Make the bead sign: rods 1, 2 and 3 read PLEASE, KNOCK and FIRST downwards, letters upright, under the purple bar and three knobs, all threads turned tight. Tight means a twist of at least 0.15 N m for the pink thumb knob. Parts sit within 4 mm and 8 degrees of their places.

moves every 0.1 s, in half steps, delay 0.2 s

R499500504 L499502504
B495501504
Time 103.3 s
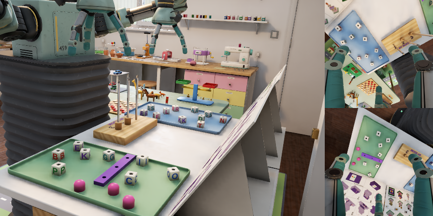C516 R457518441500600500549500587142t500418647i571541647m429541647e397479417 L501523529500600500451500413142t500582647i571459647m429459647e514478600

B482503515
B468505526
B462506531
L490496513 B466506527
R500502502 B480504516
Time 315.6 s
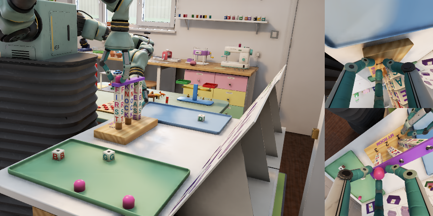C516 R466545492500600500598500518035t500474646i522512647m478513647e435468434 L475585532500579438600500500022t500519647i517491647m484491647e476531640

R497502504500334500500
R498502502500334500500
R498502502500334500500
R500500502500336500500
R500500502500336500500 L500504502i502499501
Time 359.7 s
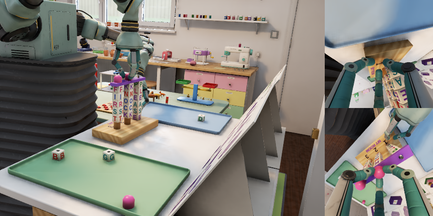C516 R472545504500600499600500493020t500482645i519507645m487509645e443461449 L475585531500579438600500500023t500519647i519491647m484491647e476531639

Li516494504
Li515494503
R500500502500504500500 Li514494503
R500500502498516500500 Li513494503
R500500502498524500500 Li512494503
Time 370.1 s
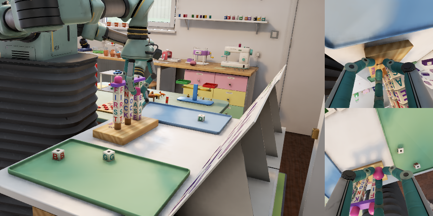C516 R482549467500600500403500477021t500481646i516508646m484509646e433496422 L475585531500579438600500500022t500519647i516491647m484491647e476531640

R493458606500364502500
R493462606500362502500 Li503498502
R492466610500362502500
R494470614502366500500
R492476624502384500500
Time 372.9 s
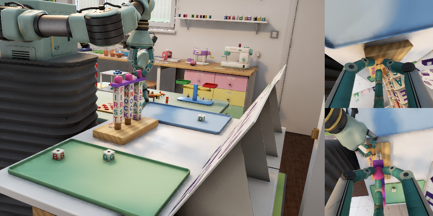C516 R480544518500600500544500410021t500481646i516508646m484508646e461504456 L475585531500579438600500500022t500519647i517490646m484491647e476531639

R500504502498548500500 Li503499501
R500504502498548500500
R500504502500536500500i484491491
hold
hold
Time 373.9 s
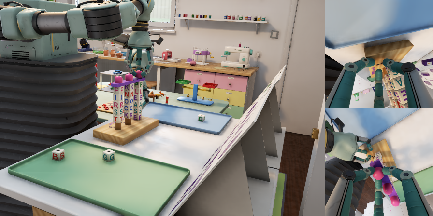C516 R480544518500600500510500400021t500481646i515508645m484508646e460500455 L475585531500579438600500500022t500519647i517491646m484491647e476531639

R499504504500642500500
R499502504500648500500 Li503498502
R500502502500650500500
R500502502500650500500i485490492
R500502502500650500500 Li502497501
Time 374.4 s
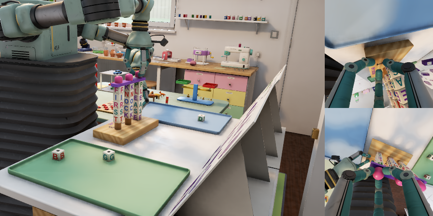C516 R480544518500600500440500420021t500481646i516508645m484509646e458490455 L475585531500579439600500500022t500519647i517491646m484491647e476531639

R499502504500648500500
R499502504500648498500
R499502504500648498500
R500502502500650500500
R500502502500650500500
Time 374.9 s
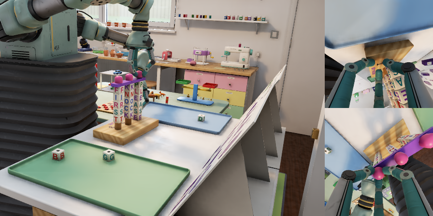C516 R480544518500600500400500508021t500481646i516508646m484509646e455477456 L475585531500579439600500500022t500519647i516490647m484491647e476531639

R500502502500650500500 Li503498501
R500502502500648500500
R500502502500648500500
R500502502500648500500 Li503499501
R500502502500650500500
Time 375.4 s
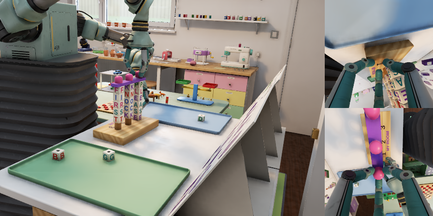C516 R480544518500600500455500589021t500481646i516508646m484509646e452465460 L475585531500579438600500500022t500519647i516490647m484491647e476531639

R500502502500650498500e480456515
R500502502500650498500e487476504
R500502502500648500500e493492491
R500502502500648500500e495496489 Li503500501
R500502502500648500500e495498489
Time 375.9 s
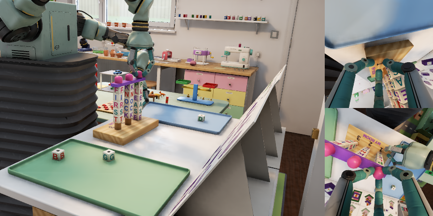C516 R480544518500600500560500580021t500481646i516508646m484509646e448455467 L475585531500579438600500500022t500519647i516490647m484491647e476531639

R500502502498650500500e496500487
R500502502500650500500e496504485
R500502502500650500500e496504483 Li503500501
R500502502500650500500e495504481
R498502502500650500500e497506481 Li503500501
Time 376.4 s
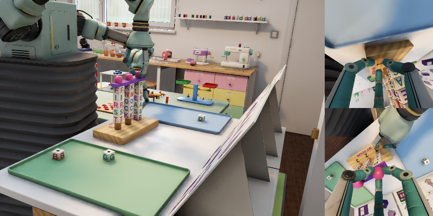C516 R480544518500600500600500502021t500481646i516508646m484509646e448454467 L475585531500579438600500500022t500519647i516490647m484491647e476531639

R497502504500650500500e491494491
R497502504500642500500 Li503500501
R497502504498604500500
R497500504498560500500
Li503500501
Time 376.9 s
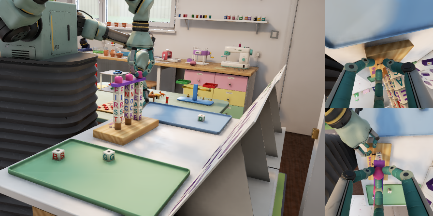C516 R480544518500600500547500412021t500481646i516508646m484509646e447453468 L475585531500579439600500500022t500519647i517490647m484491647e476531639

hold
hold
hold
R500502502500498500500t501511495i488493494m512491493
R499502504500496500500t500504498i496498498m504497498
R499502504500494500500t500499500i501500500m499500500
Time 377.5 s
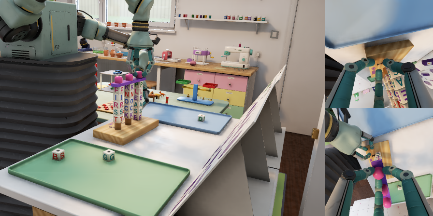C516 R480544518500600500531500405021t500481646i516508646m484509646e446450471 L475585532500579439600500500022t500519647i517490647m484491647e476531639

R501502504500486500500t500498500i502501500m498501500
R502502502500446500500t500497500i503501500m498501500
R502502502500402500500t500496500i503501500m497502500 Li503500501
R500502502500364500500t500498500
R500500502500346500500t500499500i503502500
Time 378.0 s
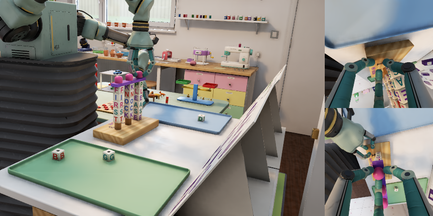C516 R480544518500600500546500411027t500478646i519510646m481510646e447451470 L475585532500579439600500500022t500519647i517491647m484491647e476531639

R500500502500340500500t500499500m498501500
R500500502500338500500i502502500
R500502502500338500500t500498500m499501500
R500502502500338500500
R500502502500338500500m499501500e516580458
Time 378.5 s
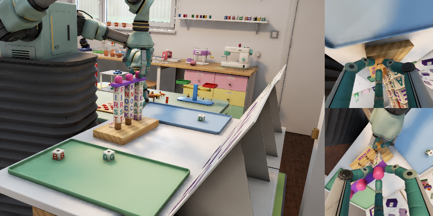C516 R480544518500600500600500494034t500475646i522512646m478512646e452463461 L475585531500579439600500500022t500519647i517491647m484491647e476531639

R500502502500338500500
R499502504500336500500 Li502499501
R500502502500336500500
R499500504498336500500
R498500502498338500500e509576479
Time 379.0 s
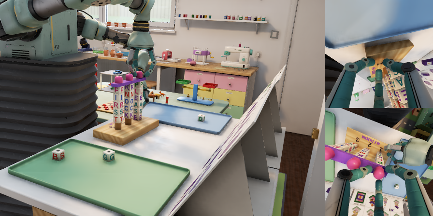C516 R481545518500600500559500581036t500474646i522512646m478513646e456478456 L475585531500579438600500500022t500519647i517491647m484491647e476531639

R497500504500338500500
R497502504500338500500
R500502502500338500500
R500502502500338500500e505574493
R500502502500336500500
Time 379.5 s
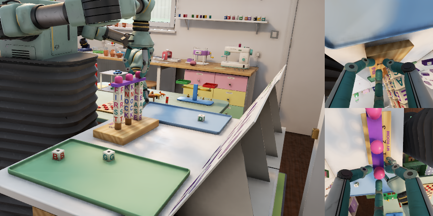C516 R480544518500600500454500589036t500474646i523512646m477513646e459491455 L475585531500579439600500500022t500519647i516491647m484491647e476531639

R499502504500336500500
R499502504500338500500e502570500
R497502504500346500500
R497502504500386500500
hold
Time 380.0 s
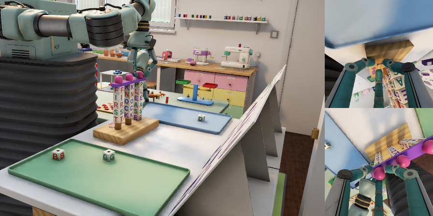C516 R481544518500600500400500499036t500474646i523512646m477513646e461504456 L475585531500579438600500500022t500519647i516491647m484491647e476531639

Li503499501
hold
hold
hold
Rt500503500i497499500m503498500
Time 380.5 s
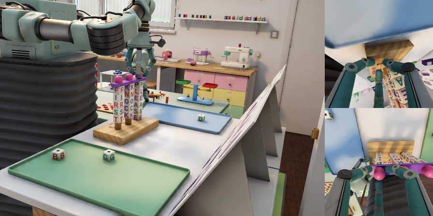C516 R480544518500600500413500451036t500474646i522512646m477513646e462510458 L475585531500579438600500500022t500519647i516491647m484491647e476531639

R500502502500504500500t500509500i496498500m508495500
R500500502500506500500t500504500m503498500e492494483
R500500502500514500500t500504500i496498500m504498500e491484478
R500500502500548500500t500503500i496498500m500501500e488462472
R498502502500588500500i496498500 Li503498501
R498502502500622498500t500503498i495497497m506496497
R497502504500636498500t500511494i484492491m518488490
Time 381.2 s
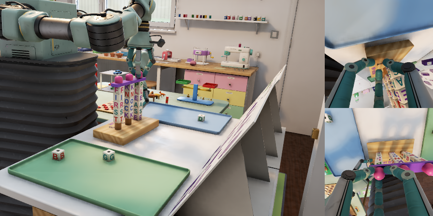C516 R481544518500600500411500455025t500480646i518510646m481511647e461507457 L475585531500579438600500500022t500519647i516491647m484491647e476531639

R497502504500642500500t500519489i475487483m526484483 Li503499501
R499500504500644500500t500520489i474487483m526484482e483444479
R499500504500646500500i473487482
R499498504500646500500i473488483
R499498504500644500500m525484483
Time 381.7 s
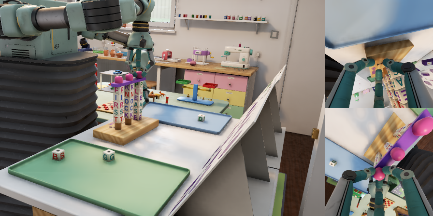C516 R480545518500600500410500543020t500483645i517508645m484510645e459494455 L475585531500579439600500500022t500519647i517490647m484491647e476531639

R499498504500644500500
R499498504500644500500e479446489
R499498504500644500500e481454491
R500498502500646500500
R500498502500646500500
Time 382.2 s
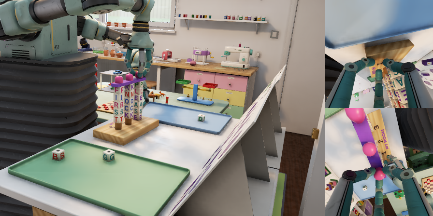C516 R480545518500600500486500599020t500483645i517508645m484510645e457482455 L475585531500579439600500500022t500519647i517491646m484491647e476531639

R500498502500646498500e478448499
R500498502498644498500
R500498502498644500500 Li502498502
R500498502500644500500i472489482m525483482
R500498502500646500500
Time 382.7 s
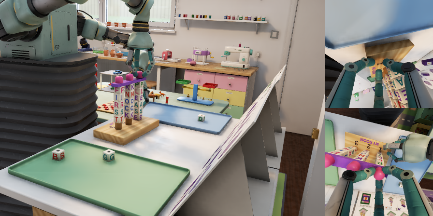C516 R480545518500600500575500566020t500483645i517508645m484510645e454471458 L475585532500579439600500500022t500519647i517491646m484491647e476531639

R500498502500646498500t500517491i475491485m522485485
R500498502500644498500t500519490i474489484m524485484 Li503497501
R500498502500644498500t500520489i473488483m526484482e475448521
R500498502500644500500e480462513
R500498502500646500500t500517491i476490486m524486485
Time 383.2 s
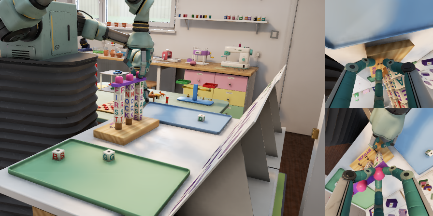C516 R480545518500600500597500474020t500483645i516509645m483509646e450459464 L475585531500579439600500500021t500519647i516491647m484491647e476531639

R498500502500646500500t500515492i479492488m521488487
R498498502500646500500t500514493i480492489m520488488 Li504498501
R498498502498644500500t500516492i477490487m523487486
R498498502500638500500t500515492i479491488m522487487e467444560 Li504499501
R498498502498600500500t500516491i477490486m523486485
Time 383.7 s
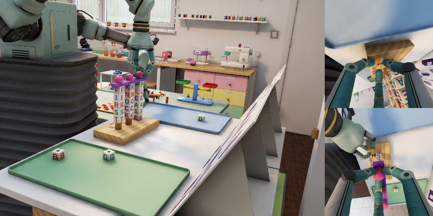C516 R481545518500600500532500405020t500483645i516509645m483509646e446450472 L475585531500579438600500500022t500519647i516490647m484491647e476531639

R498498502500558498500t500519490i475489484m525485483
Rt500513494i481492490m519489489 Li504500501
R498498502500508500500
Li504501501
hold
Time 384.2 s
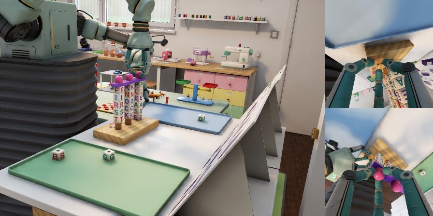C516 R481545518500600500469500405020t500483645i516509645m483509646e442442482 L475585531500579438600500500022t500519647i516489647m484491647e476531639

hold
Li504501501
Li504502501
Rt500507497i490496495m510494495
R500500502500496500500t500499500i499500500m501500500
Rt500498500i501501500m499501500
R500500502500494500500t500497500i502501500m498501500
R500500502498468500500t500497500i503502500m497502500 Li504501501
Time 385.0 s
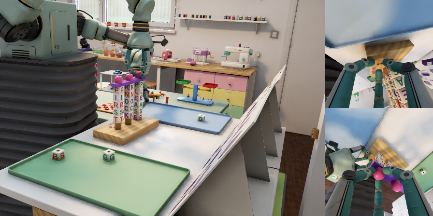C516 R481545518500600500469500405022t500482646i517509646m482510646e442442482 L475585531500579438600500500022t500519647i517490647m484491647e476531639

R500502502498422500500t500497500
R500502502500380500500i503502500
R500502502500354500500t500497500m499501500e528566405
R500502500500342500500t500498501m499501500
R500502500500340500500t500498501i501501501e529584407
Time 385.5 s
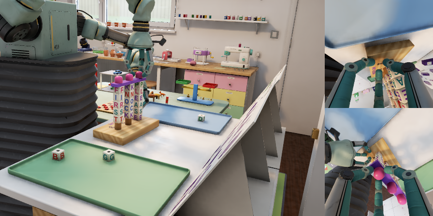C516 R481545518500600500501500400031t500477646i520511646m479512647e444445477 L475585531500579438600500500022t500519647i517491647m484491647e476531639

R500500502500338500500 Li503500501
R500500502500338500500t500499500i501501500
R500500502500338500500
R500502502500338500500
R500502502500338500500 Li503499501
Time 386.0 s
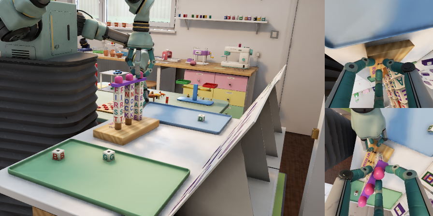C516 R481545518500600500589500454035t500475647i522513647m478512647e451460463 L475585531500579439600500500022t500519647i517491646m484491647e476531639

R499502504500338500500
R500502502500340500500
R499500504500344500500
R500500502500348500500
R500500502500346500500 Li503498502
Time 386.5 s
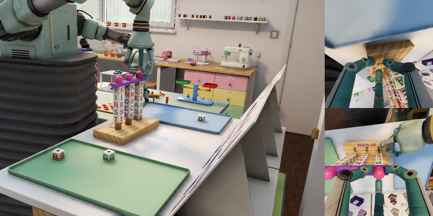C516 R481545518500600500587500549035t500474646i522513646m478512647e455473457 L475585531500579439600500500022t500519647i517491646m484491647e476531639

R498502502500342500500
R497502504498340500500
R497502504498338500500 Li503498501
R499502504498338500500
R499502504500338500500e507576491 Li503498501
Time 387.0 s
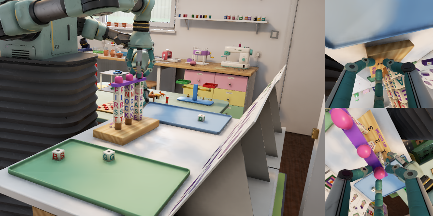C516 R481545518500600500499500600035t500474646i522513646m478512647e458486454 L475585531500579439600500500022t500519647i516491647m484491647e476531639

R500502502500338500500 Li503498501
R498502502500338500500
R498502502500338500500e503572496
R497500504500356500500
R499500504500400500500
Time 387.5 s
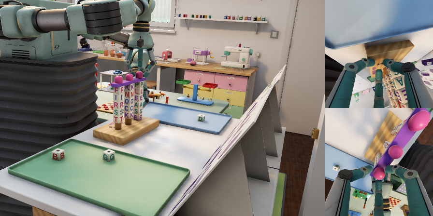C516 R481545518500600500406500535035t500474646i522513646m478512647e460499455 L475585531500579439600500500022t500519647i516491647m484491647e476531639

hold
hold
hold
R498502502
hold
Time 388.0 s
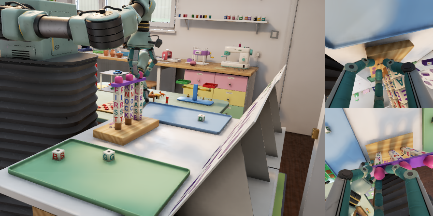C516 R481545518500600500404500470035t500474646i522513646m478512647e461506457 L475585531500579439600500500022t500519647i516490647m484491647e476531639

Rt500505500i497498500m505498500
R500502502500502500500 Li504499501
R499502504500504500500t500505500i497498500m505497500
R499502504500506500500t500505500i496498500m504497500e491490480
R497502504498522500500m500500499
R500500502498562500500i496498500
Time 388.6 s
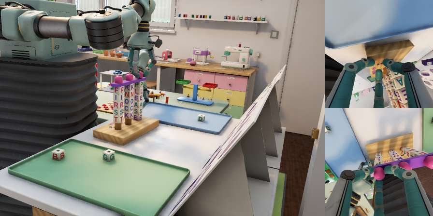C516 R481545518500600500404500471028t500479646i520511646m481511647e461506456 L475585531500579438600500500022t500519647i517490647m484491647e476531639

R498500502500602500500t500503499i497498499m505496498
R498500502500630500500t500510495i488494494m515490493e484452473
R498502502500640498500t500512494i485492492m518489491
R500502502500644500500t500513493i484492491m518489490
R500500502500646500500i483493491
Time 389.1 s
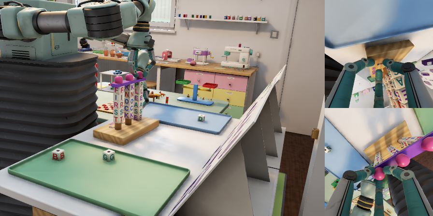C516 R481545518500600500401500514022t500482647i518509646m483510646e460498455 L475585531500579438600500500022t500519647i517490646m484491647e476531639

R499500504500646500500t500512494m517489491 Li503500502
R499500504500646500500e482444487
R499500504500646498500
R499500504500646498500i484494492m516489492e481450491
R499500504500646500500e481454491 Li503499501
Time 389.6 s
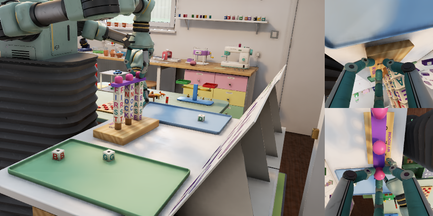C516 R481545518500600500448500586021t500483646i517509646m484510646e458486455 L475585531500579439600500500022t500519647i517490647m484491647e476531639

R499500504500646500500t500514493i481493490m518488489
R499500504500646500500t500515493i480492489m520488488
R499500504500646500500t500517491i478491487m522487486 Li503498501
R500500502500646500500i478491488e477446503
R500500502500646500500m521487487
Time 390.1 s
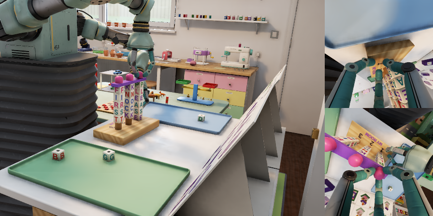C516 R481545518500600500552500585021t500482646i517509646m484509646e455476456 L475585532500579439600500500022t500519647i516491647m484491647e476531639

R500500502500646500500
R500498502500646500500 Li503498501
R500500502500646500500
R500500502500646500500 Li503497501
R500498502500646500500t500516492i479493489m520488488e475448521
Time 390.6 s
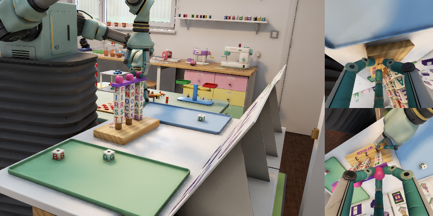C516 R481545518500600500600500503020t500482646i517509646m484509646e452464461 L475585532500579439600500500022t500519647i516491647m484491647e476531639

R500498502498646500500
R500498502498646500500t500517492i478492488m522487487
R498500502498646498500
R498500502500646498500t500515492i480492489m520488488
R498500502500630498500
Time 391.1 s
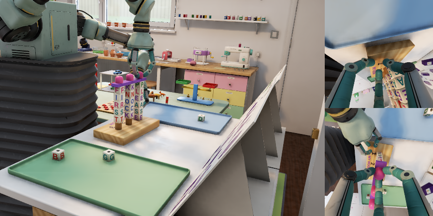C516 R481545518499600500557500418021t500483646i517509646m484509646e448452469 L475585531500579438600500500022t500519647i516490647m484491647e476531639

R500498500500590500500t500514493i480493490
Rt500513494i483494491m517489490
Rt500511495i485496493m515491492 Li504499501
hold
R498500502
